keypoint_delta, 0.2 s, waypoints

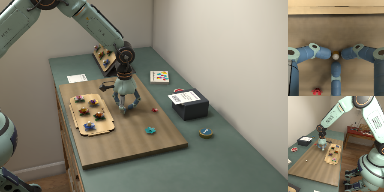R -70 735 1195, 0 100 0, 19 0 98, 21, tips 0 -18 133, 16 10 133, -16 9 133. Base. Camera 761, 0 49 87, 100 -1 0

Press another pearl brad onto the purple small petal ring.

R500501500501499504499499495t500500500i500501500m500500500
